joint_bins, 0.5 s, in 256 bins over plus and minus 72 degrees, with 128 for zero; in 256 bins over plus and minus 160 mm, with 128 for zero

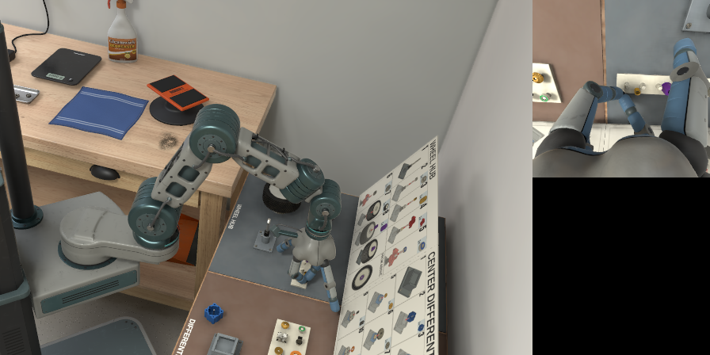R joints 37 -2 19 105 0 55 -40, 502 -314 35, 0 0 -100, 100 9 0, 0, tips 0 -9 155, 108 0 151, 0 7 155, -112 0 148. Torso joints 536. Base. Camera -200 -1043 1143, 46 63 -63, 86 -50 12

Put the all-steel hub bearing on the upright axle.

128 128 127 128 128 129 128 1 128 130 126 123 128 130 128 125 125 131 128 131 128 128 128 128
